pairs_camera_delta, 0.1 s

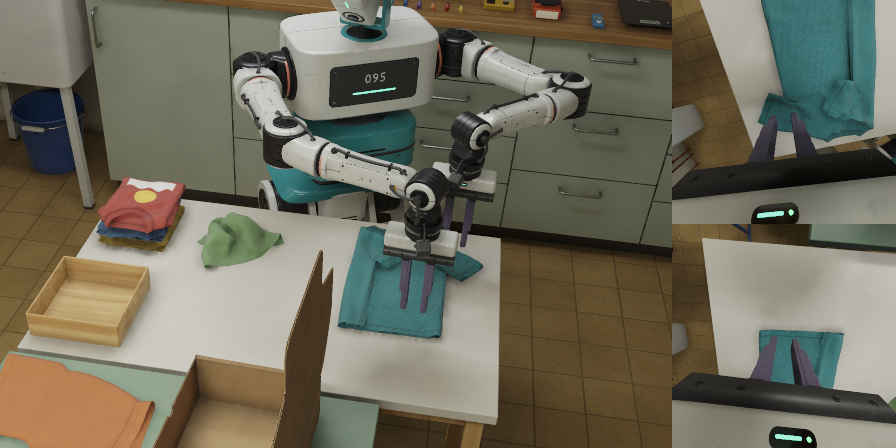R 149 149 1670, -4 81 59, -97 -17 17, 26. L 249 30 1838, -4 81 59, -97 -17 17, 26. Base. Camera 1184, 3 -81 -59

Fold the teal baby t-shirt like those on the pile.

R: position x=+0 y=+0 z=+0 rotation rx=-0.1 ry=+0.1 rz=-0.1 | L: position x=+0 y=+0 z=+0 rotation rx=+0.1 ry=+0.1 rz=+0.0 | base forward=+0 left=+0 turn_left=+3.8
